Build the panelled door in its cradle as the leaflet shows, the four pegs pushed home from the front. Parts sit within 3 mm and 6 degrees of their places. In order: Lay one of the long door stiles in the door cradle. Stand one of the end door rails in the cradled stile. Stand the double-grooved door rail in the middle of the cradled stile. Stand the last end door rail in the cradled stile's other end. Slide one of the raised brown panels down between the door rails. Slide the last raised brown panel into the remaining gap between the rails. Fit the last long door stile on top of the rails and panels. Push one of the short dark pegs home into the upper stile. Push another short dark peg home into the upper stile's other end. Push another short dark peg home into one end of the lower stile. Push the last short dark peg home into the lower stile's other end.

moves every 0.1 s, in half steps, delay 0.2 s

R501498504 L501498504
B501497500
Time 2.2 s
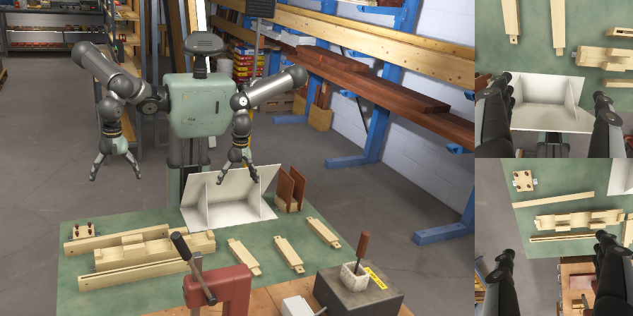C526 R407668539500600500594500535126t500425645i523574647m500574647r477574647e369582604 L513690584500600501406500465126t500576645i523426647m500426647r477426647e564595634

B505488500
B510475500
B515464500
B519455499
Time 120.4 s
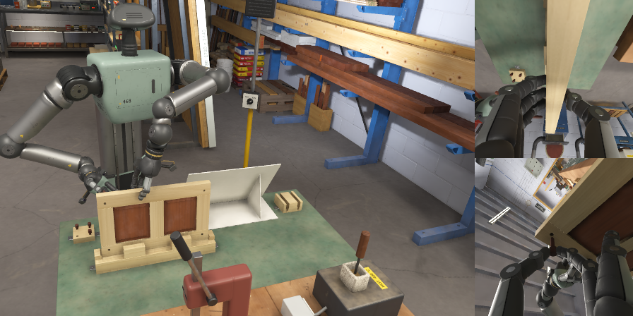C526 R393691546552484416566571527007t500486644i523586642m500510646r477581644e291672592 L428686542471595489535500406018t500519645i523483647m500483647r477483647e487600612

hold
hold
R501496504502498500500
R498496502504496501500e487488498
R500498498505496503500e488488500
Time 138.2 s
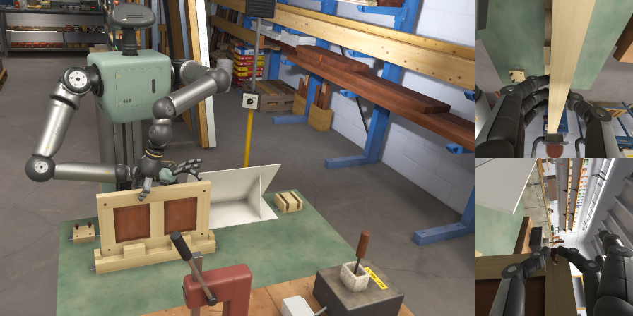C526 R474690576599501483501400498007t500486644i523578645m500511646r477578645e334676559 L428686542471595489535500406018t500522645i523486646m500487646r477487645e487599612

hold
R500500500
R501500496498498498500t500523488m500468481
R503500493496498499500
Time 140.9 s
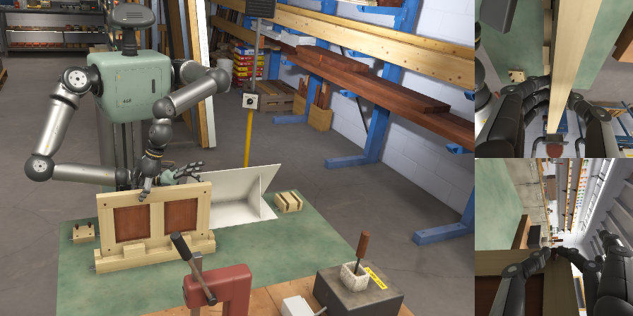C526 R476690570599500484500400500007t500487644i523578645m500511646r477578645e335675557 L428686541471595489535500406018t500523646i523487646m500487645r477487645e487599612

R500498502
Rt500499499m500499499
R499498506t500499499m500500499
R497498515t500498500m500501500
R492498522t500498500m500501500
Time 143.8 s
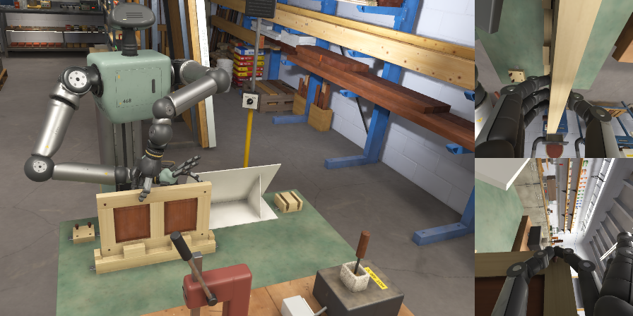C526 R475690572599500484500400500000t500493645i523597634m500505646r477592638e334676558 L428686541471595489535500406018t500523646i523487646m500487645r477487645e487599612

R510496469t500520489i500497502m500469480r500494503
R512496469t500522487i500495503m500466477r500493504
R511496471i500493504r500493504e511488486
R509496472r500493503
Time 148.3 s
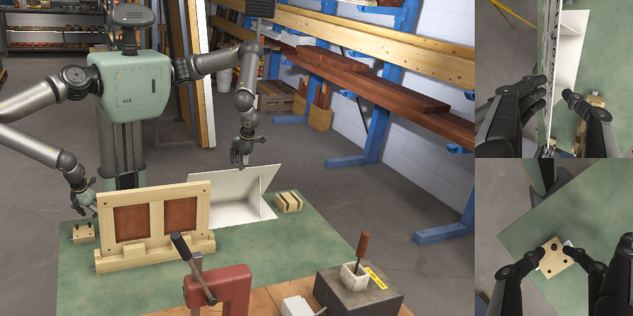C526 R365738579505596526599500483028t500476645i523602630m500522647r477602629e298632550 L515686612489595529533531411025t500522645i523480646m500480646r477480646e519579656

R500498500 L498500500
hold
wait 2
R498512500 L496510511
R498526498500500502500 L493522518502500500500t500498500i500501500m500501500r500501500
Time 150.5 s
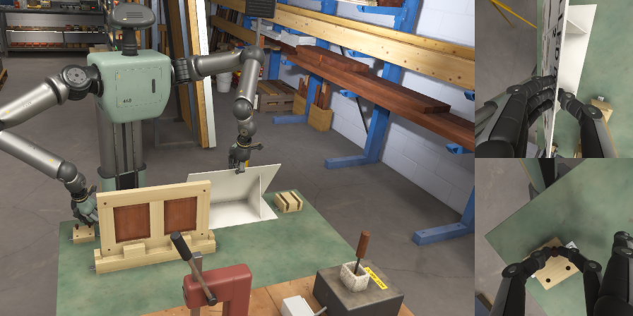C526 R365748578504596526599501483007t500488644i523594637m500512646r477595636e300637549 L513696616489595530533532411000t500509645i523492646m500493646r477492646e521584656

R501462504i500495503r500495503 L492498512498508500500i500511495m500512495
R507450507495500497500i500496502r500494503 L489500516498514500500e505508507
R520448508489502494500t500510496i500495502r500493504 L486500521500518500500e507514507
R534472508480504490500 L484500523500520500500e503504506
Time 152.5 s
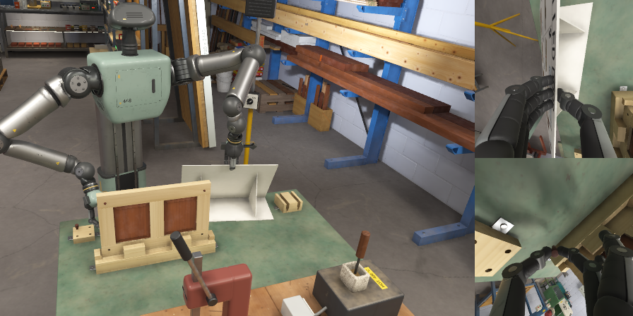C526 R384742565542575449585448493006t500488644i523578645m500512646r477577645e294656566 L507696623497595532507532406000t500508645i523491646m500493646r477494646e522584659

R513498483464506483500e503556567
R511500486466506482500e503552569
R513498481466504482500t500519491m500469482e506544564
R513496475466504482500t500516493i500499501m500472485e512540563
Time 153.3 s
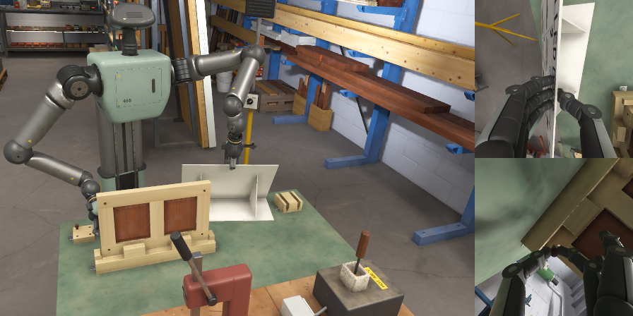C526 R390741554550529418569430517007t500487644i523577646m500512646r477577646e299678591 L507695623497595532507532405000t500508645i523492646m500493646r477494646e522584659

R510498476496500499500e502504510
R504498489
R500498500500500500500
hold
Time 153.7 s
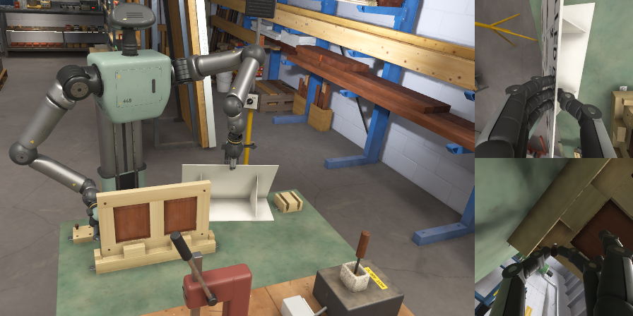C526 R393740547550520416567429523008t500487645i523578646m500512646r477576645e301681596 L507696623497595532507532406000t500508645i523492646m500493646r477494646e522584659

hold
hold
R500498500502496502500
R502496498504494501500
R501496496502494500500
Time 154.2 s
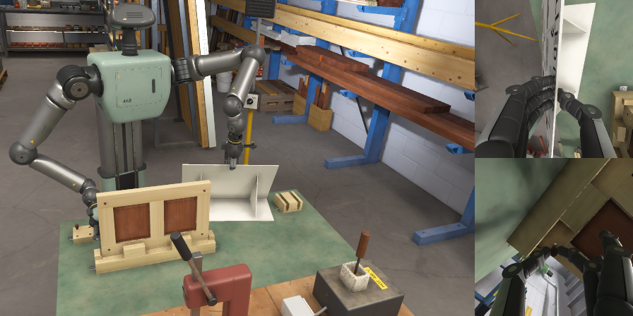C526 R393741547550520416567429523008t500487645i523578646m500512646r477576645e301681596 L507695623497595532507532406000t500508645i523492646m500493646r477494646e522584659

R503496493500496500500
R502498491
R504498491
R504498491
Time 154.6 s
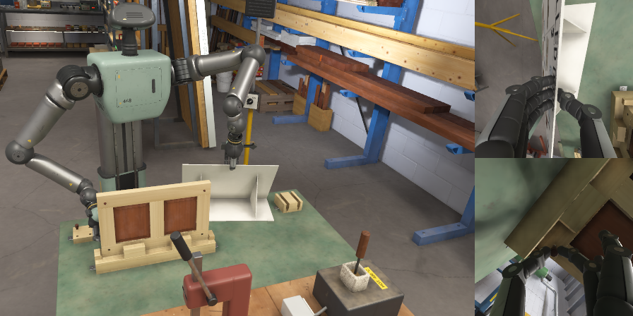C526 R393740545553522418566429524008t500487645i523578646m500512646r477576645e299679593 L507695623497595532507532406000t500508645i523492646m500493646r477493646e522584659

R502498491
R504498489t500513494i500500499m500480490r500501500
R500498502t500515493m500477488
Rt500516493m500476488
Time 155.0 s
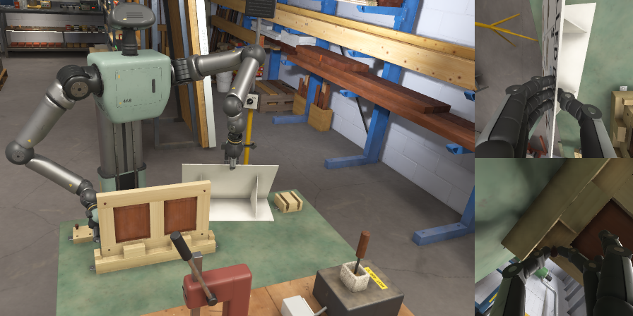C526 R394740544553522418566429524007t500487645i523577646m500512646r477576645e299679592 L507695623497595532507532405000t500508645i523492646m500493646r477493646e522584659

R497500505
L498498502
hold
R499498504
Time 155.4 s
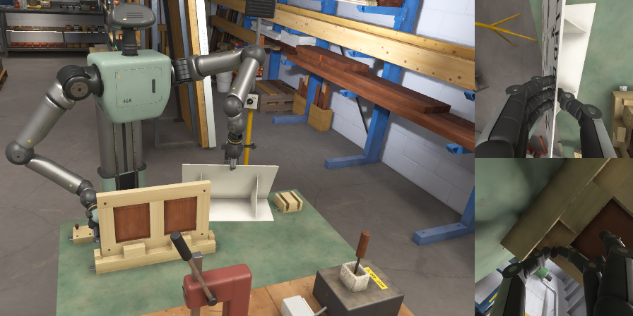C526 R394740543553522418566429524007t500487645i523577645m500511646r477577645e299679592 L507696623497595532507532406000t500508645i523492646m500493646r477493646e522584659

Rt500518491m500473485
R498498502t500520490m500470483
Rt500522488m500467480
R500498502t500520489m500470482
Rt500514493i500499501m500478489r500499500 L499500504
Rt500509496i500498501m500485493
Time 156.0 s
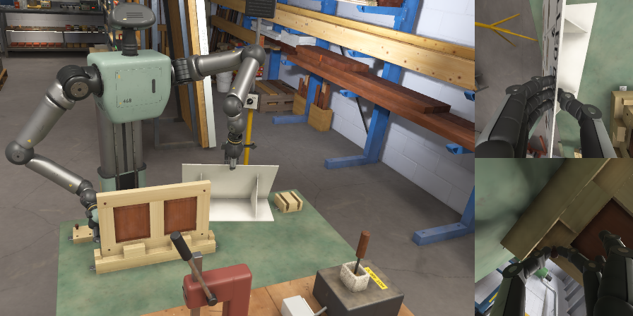C526 R394740543553522418566429524006t500487644i523577645m500511646r477577645e299679592 L507695623497595532507532406000t500508645i523493646m500493646r477493646e522584659

Ri500499501
R498500500
R500500498i500501500m500484493r500501500
R503498493
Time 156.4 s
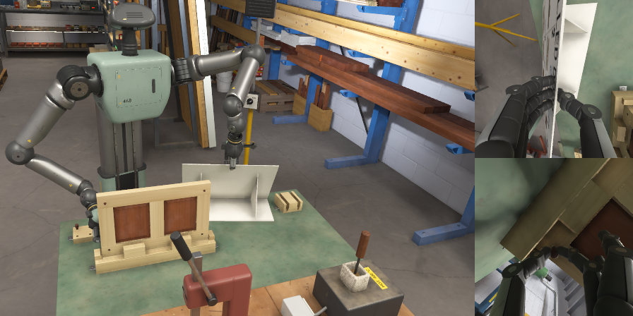C526 R394740543553522418566429524007t500487644i523576646m500512646r477576646e299679592 L507695623497595532507532405000t500508645i523493646m500493646r477493646e522584659

R504498489t500511496m500483493
R500498502t500513494m500479490
R497498505t500515493m500476488
Rt500513494m500483491
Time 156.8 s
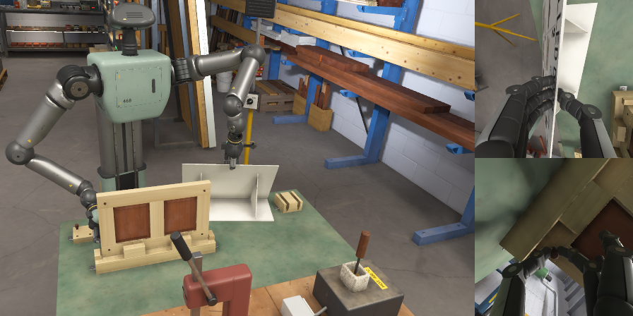C526 R395740543553522418566429524006t500487644i523577645m500512646r477577645e300679592 L507695623497595532507532405000t500508645i523493646m500493646r477493646e522584659

L498498502
R498498502
hold
hold
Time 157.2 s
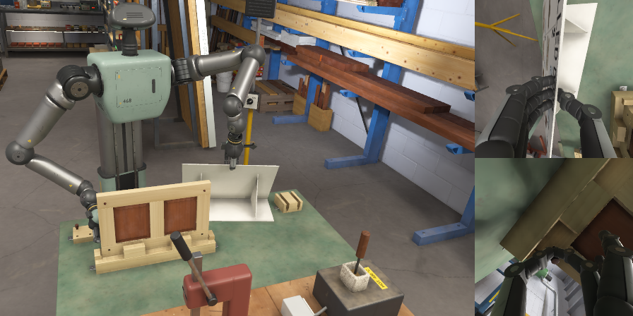C526 R394740543553522418566429524000t500492643i523577645m500504643r477577645e300679592 L507695623497595532507532406000t500508645i523493646m500493646r477493646e522584659

R500498500t500506498i500498500m500490496r500499500
R500498498t500499502i500525484m500503503r500525484
Rt500501502m500501503
Rm500499502
Rt500501500m500499500
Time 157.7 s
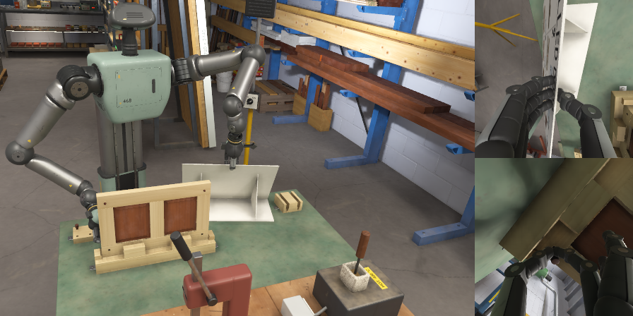C526 R394740543553522418566429524000t500491644i523590639m500506645r477590639e300679592 L507695623497595532507532406000t500508645i523493646m500493646r477493646e522584659

Rt500509496i500500499m500487494r500499501
Rt500512494i500495504m500482491r500494505
Ri500494505
Ri500494505m500484492r500494505
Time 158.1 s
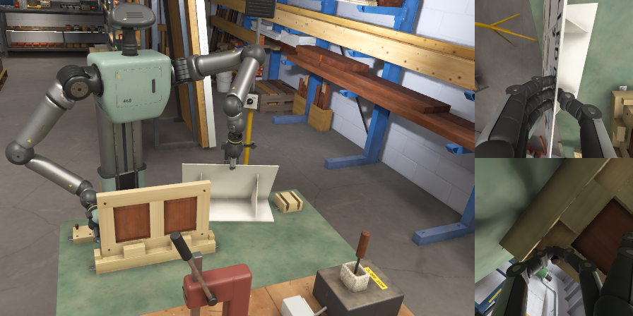C526 R394740543553522418566429524000t500492645i523600631m500505646r477601631e299679592 L507695623497595532507532405000t500508645i523493646m500493646r477493646e522584659

Ri500494505r500494505
Ri500493505r500493505
Ri500493504
hold
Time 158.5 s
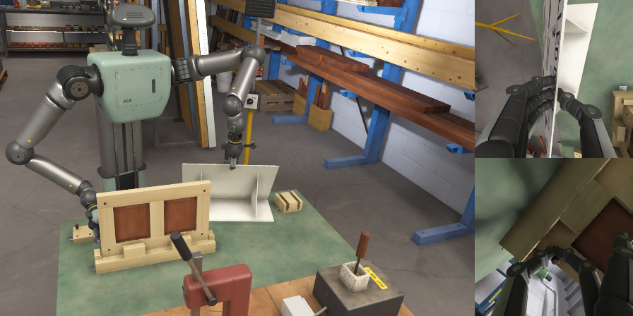C526 R394740543553522418566429524000t500493644i523594637m500505646r477593637e299679592 L507695623497595532507532406000t500508645i523493646m500493646r477493646e522584659

Ri500495503r500497502
R498498500i500495503m500485493
Rt500503498i500501499m500493496r500502498
Rt500491500i500512492m500507500r500510492
Rt500485500i500516489m500516500r500513491
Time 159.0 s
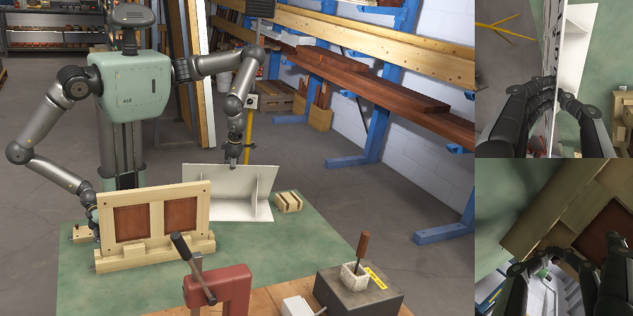C526 R394740542553522418566429524000t500493644i523585642m500505646r477588641e299679592 L507695623497595532507532406000t500508645i523493646m500493646r477493646e522584659

Rt500486501i500513491m500516501r500512491
Ri500508494m500512501
R499498506
R494498513t500497500m500502500r500501499
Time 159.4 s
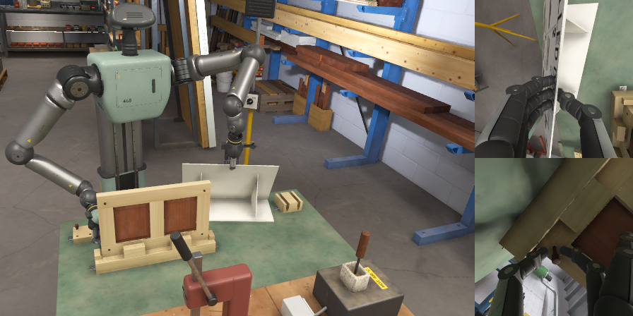C526 R394740542553522418566429524021t500480645i523600631m500519646r477601631e299679592 L507695623497595532507532406000t500508645i523493646m500493646r477493646e522584659

R492498520 Lt500478487r500511495
R492498522
R494498520
hold
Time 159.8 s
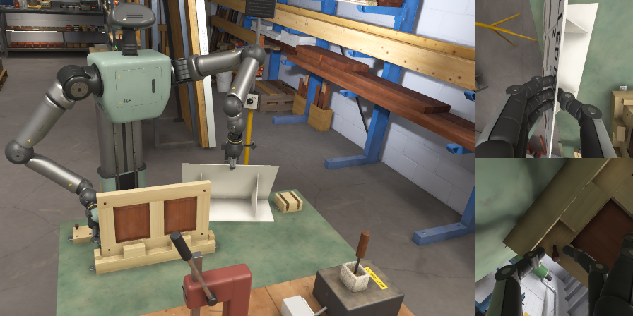C526 R393740545553522418566429524028t500477645i523602629m500522646r477602630e299679593 L507695623497595532507532406000t500508645i523493646m500493646r477493646e522584659

R499500504r500502498
hold
hold
R498498500504496501500
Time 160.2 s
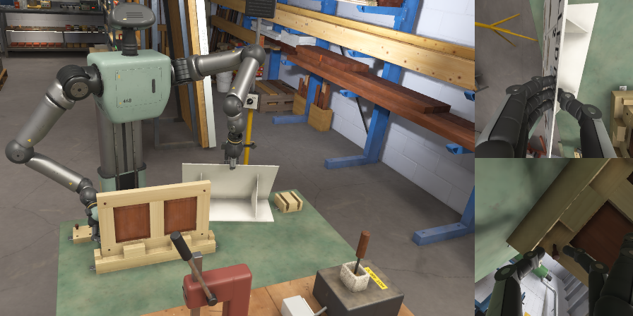C526 R393740547553522418566429524028t500476645i523603629m500522646r477601631e298679594 L507695623497595532507532405000t500508645i523493646m500493646r477493646e522584659

R498496502509492502500
R498496502511490504500
R498498500513488506500
R498498500515486505500
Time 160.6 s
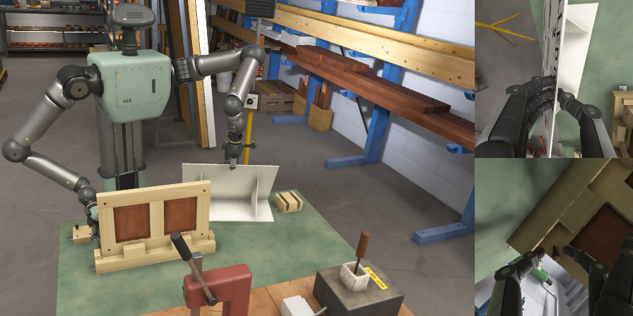C526 R393740547556526421566429523028t500476645i523603629m500522646r477601631e297677592 L507695623497595532507532406000t500508645i523493646m500493646r477493646e522584659

R498496500515486505500
R498496500515486505500
R498496500515486505500
R500496498513488504500
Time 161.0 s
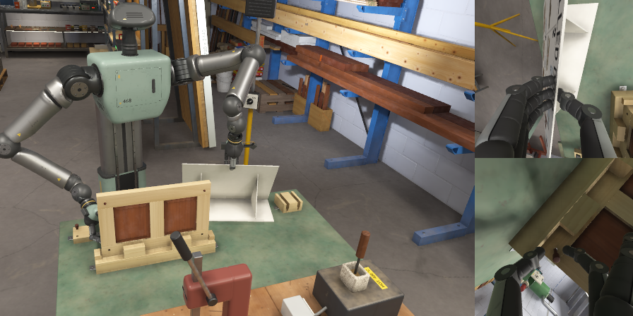C526 R392740547562537431567429522028t500476645i523603629m500522646r477601631e292669585 L507695623497595532507532406000t500508645i523493646m500493646r477493646e522584659

R499492496511490504500
R496490491
R498486488t500502500m500499500r500502498
R497486486t500505500m500495500
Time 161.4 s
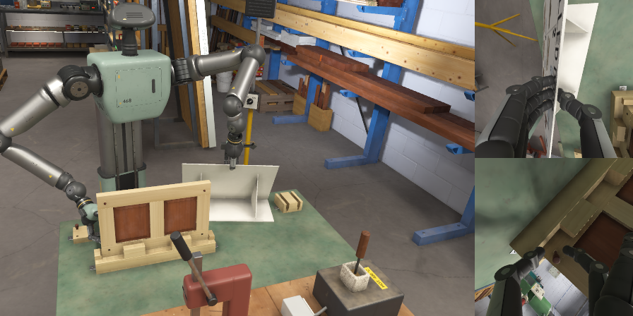C526 R392740546566544439567429521028t500476645i523603629m500522646r477601631e288660578 L507695623497595532507532406000t500508645i523493646m500493646r477493646e522584659

R498488488t500505500
Rt500505500m500495500
Rt500505500m500495500
Rt500505500m500495500
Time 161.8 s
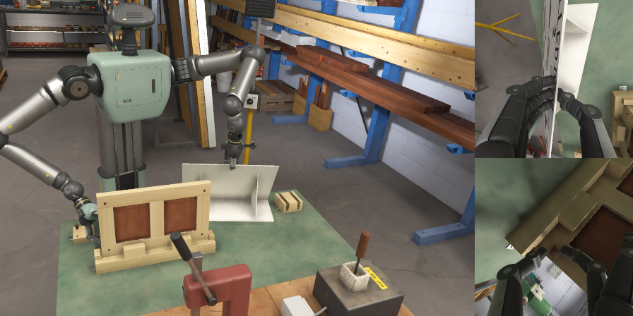C526 R392737543566545440568429521020t500480645i523603629m500518646r477600631e288657575 L507695623497595532507532406000t500508645i523493646m500493646r477493646e522584659

Rt500505500m500495500
Rt500505500m500495500
Rt500501500m500499500
R500498502t500507497i500498502m500488495r500501499
Rt500515493i500494505m500477488r500498502
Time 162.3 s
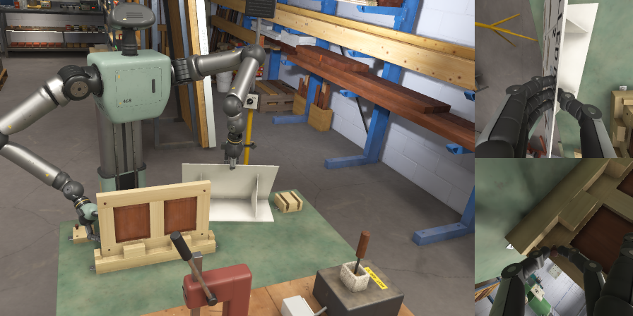C526 R392737543566545440568429521010t500486645i523603629m500513647r477600631e288657575 L507695623497595532507532406000t500508645i523493646m500493646r477493646e522584659

Rt500521489m500469482r500495504
Ri500494505r500493505
Rt500521489i500494505m500469482r500493505
R499500504498502498500t500521489i500494505m500468481r500493505
R501500506493506497500i500493505r500493504
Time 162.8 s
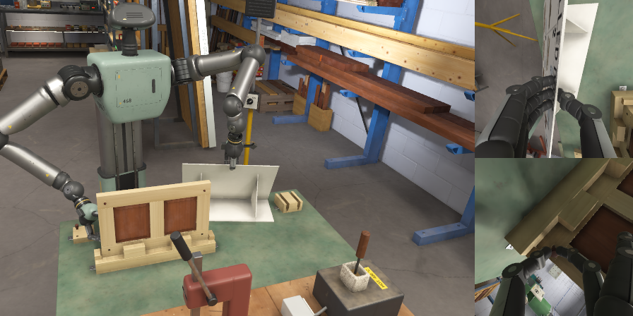C526 R392737543566545440568429521006t500487644i523597634m500511646r477595635e288657575 L507695623497595532507532406000t500508645i523493646m500493646r477493646e522584659

R502502508489510496500t500522489m500467480r500493504
R502504508487510496500r500495503
R503504507487510496500i500498501r500494503
R503504507489512496500
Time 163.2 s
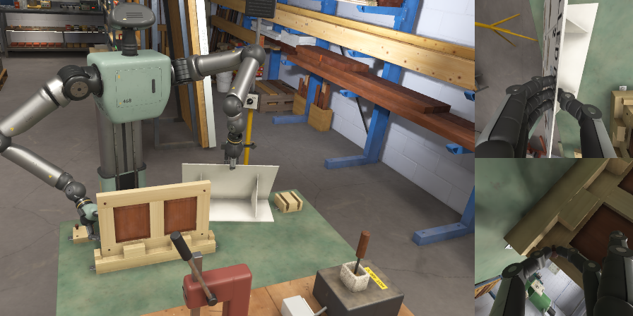C526 R392737543564541435567429521005t500488644i523590640m500511646r477586641e289661578 L507695623497595532507532406000t500508645i523493646m500493646r477493646e522583659

R503504506489512494500t500521489i500498501
R503504506487510496500i500497502r500496502
R503504506487510496500
R503504506489512496500
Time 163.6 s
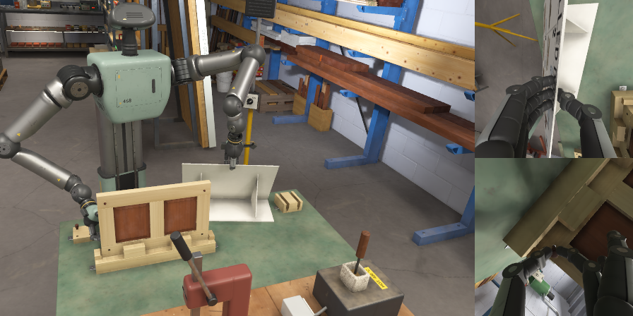C526 R393739544560533427566429522005t500488644i523587641m500511646r477581644e292669585 L507695623497595532507532405000t500508645i523493646m500493646r477493646e522583659

R503502504489510496500
R502502502491508496500t500516492m500478487r500499500
R504500499t500510496m500485493r500498500
R503500495498502500500t500497503i500518486m500504504r500525484
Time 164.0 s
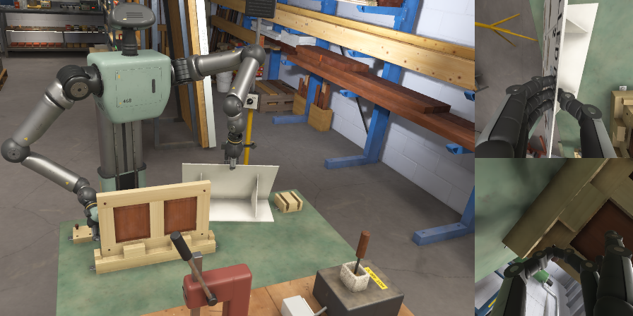C526 R393739544555525420566429523000t500492642i523585642m500504643r477578645e297677591 L507695623497595532507532405000t500508645i523493646m500493646r477493646e522584659

R501498494t500500502m500501503 Li500512495
R500498498t500502501m500499502
Rt500504500i500506495
Rt500506498i500501500m500491496r500501499
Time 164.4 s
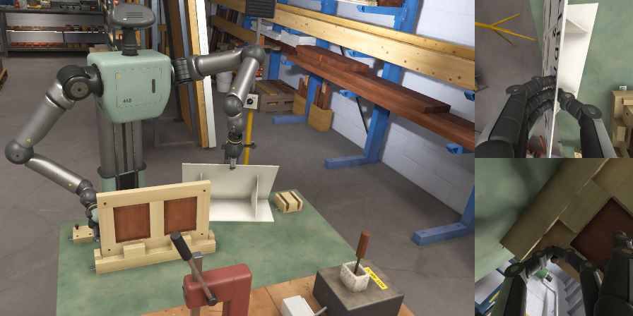C526 R394740543553523418566429524000t500490645i523597634m500506646r477596635e299679593 L507695623497595532507532406000t500508645i523493646m500493646r477493646e522584659

Rt500510495i500496504m500485492r500497502
Rt500506496i500495504m500489493r500498502
Rt500496499i500499500m500502498r500501500
Rt500487500i500504496m500513500r500503498
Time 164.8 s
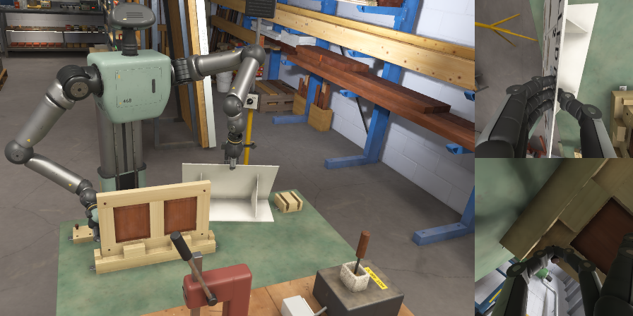C526 R394740543553523418566429524000t500492645i523602630m500505646r477601631e299679592 L507695623497595532507532406000t500508645i523493646m500493646r477493646e522584659

Rt500486501i500503498m500516501r500502498
Rm500514502
Ri500504496m500510501
Ri500504496m500503500
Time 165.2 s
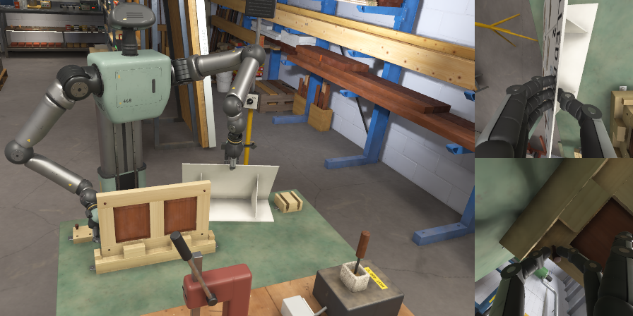C526 R394740543553523418566429524014t500483645i523598633m500515646r477602630e299678592 L507695623497595532507532406000t500508645i523493646m500493646r477493646e522584659

hold
R501500504m500498500
hold
hold
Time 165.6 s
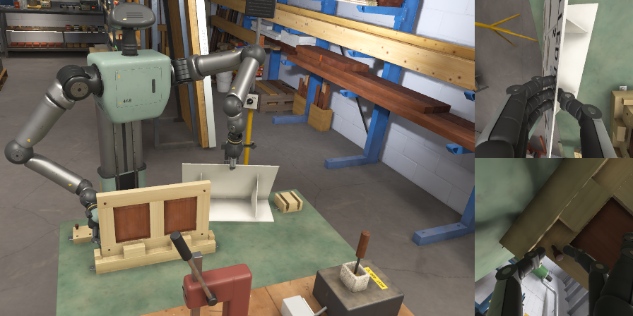C526 R394740543553523418566429524027t500478645i523601630m500523647r477602629e299678592 L507695623497595532507532406000t500508645i523493646m500493646r477493646e522584659

hold
R498496500502498500500
R496496501504496501500
R496496501505494503500
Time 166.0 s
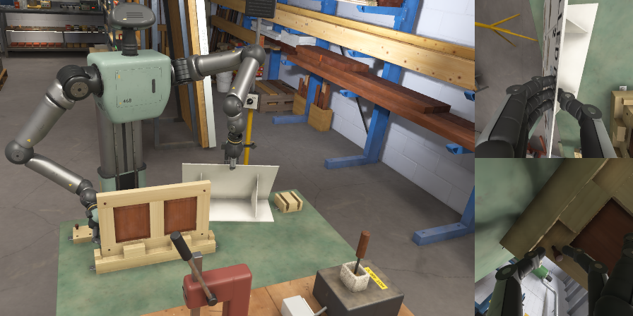C526 R394740543553523419566429524026t500477645i523603629m500521647r477603629e299679593 L507695623497595532507532406000t500508645i523493646m500493646r477493646e522584659

R496494503507494503500
R496494501507494503500
R496496503507494503500
R496494501506494501500
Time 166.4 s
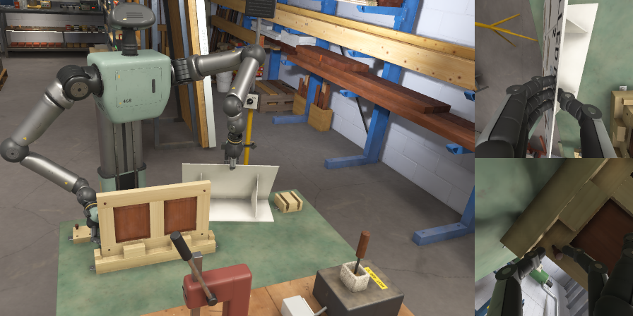C526 R394739543556527422567429523026t500477645i523603629m500521647r477603629e296675590 L507695623497595532507532406000t500508645i523493646m500493646r477493646e522584659

R498494500506494501500
R498496500507494503500
R496496503507494503500
R496494503507494503500
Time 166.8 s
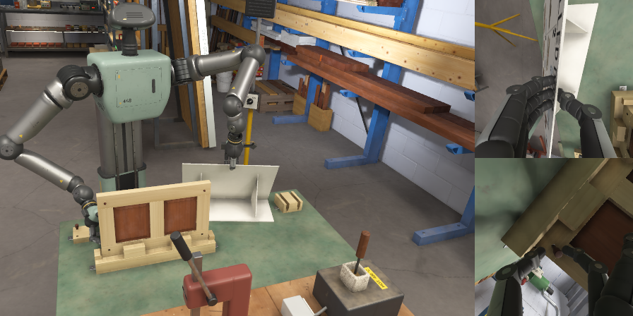C526 R393739543559532426567429522026t500477645i523603629m500521647r477603629e293671586 L507695623497595532507532406000t500508645i523493646m500493646r477493646e522584659

R496494501507494503500
R496494501507494503500
R496496501507494503500
R498496500506494501500
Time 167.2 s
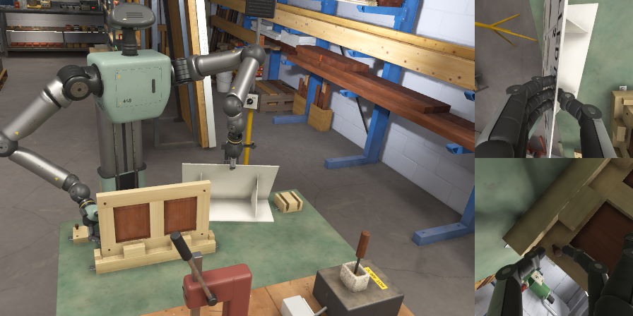C526 R392738543561537430567429522026t500477645i523603629m500521647r477603629e291666582 L507695623497595532507532406000t500508645i523493646m500493646r477493646e522584659

R498496500506494501500
R496496503507494503500
R496494503507494503500
R496494503507494503500
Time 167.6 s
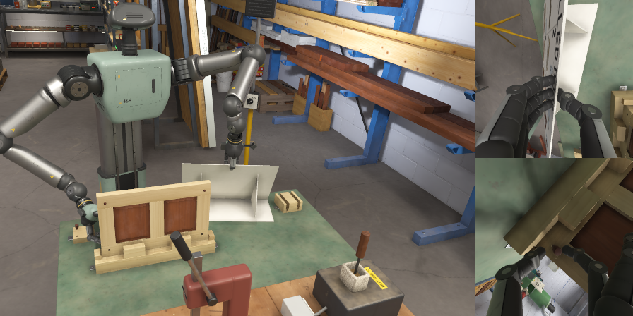C526 R392738543564541435567429521026t500477645i523603629m500521647r477603629e289662579 L507695623497595532507532406000t500508645i523493646m500493646r477493646e522584659

R496496503505494503500
R498496502502496502500
hold
hold
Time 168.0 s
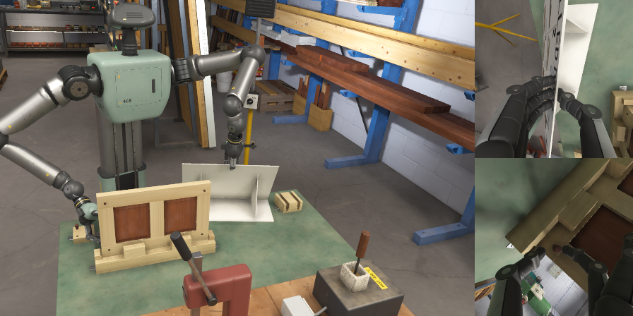C526 R391737543566545440568430521026t500477645i523603629m500521647r477603629e287657576 L507695623497595532507532406000t500508645i523493646m500493646r477493646e522584659

hold
hold
R503498504502508502500
R507496505505516505500
R509496504505520507500
